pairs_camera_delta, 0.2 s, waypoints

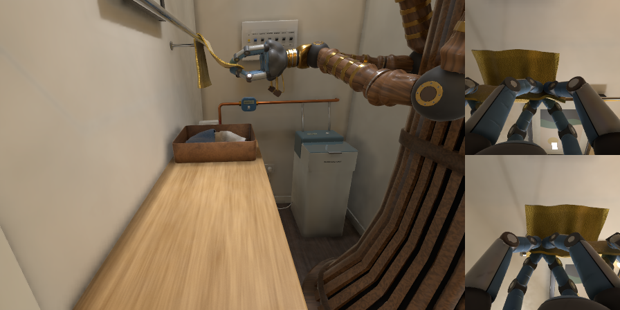R 6 -356 932, -99 11 6, -10 -39 -92, 9, tips 0 -17 177, 14 -2 175, -2 12 174, -11 1 174. L 4 -305 799, -99 11 6, 8 91 -40, 8, tips 0 16 176, 14 3 175, -1 -12 174, -11 -1 173. Base. Camera 1202, -3 -93 -36

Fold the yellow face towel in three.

R: position x=+1 y=-3 z=+0 rotation rx=+0.0 ry=+2.0 rz=-5.3 grip=-9 thumb thumb_x=+0 thumb_y=+8 thumb_z=-5 index index_x=-10 index_y=+2 index_z=-5 middle middle_x=+2 middle_y=-8 middle_z=-4 ring ring_x=+8 ring_y=-1 ring_z=-4 | L: position x=+0 y=-2 z=+0 rotation rx=+0.0 ry=+1.9 rz=-4.9 grip=-8 thumb thumb_x=+0 thumb_y=-6 thumb_z=-4 index index_x=-9 index_y=-3 index_z=-5 middle middle_x=+1 middle_y=+7 middle_z=-4 ring ring_x=+6 ring_y=+2 ring_z=-4 | base forward=+0 left=+0 turn_left=+0.0
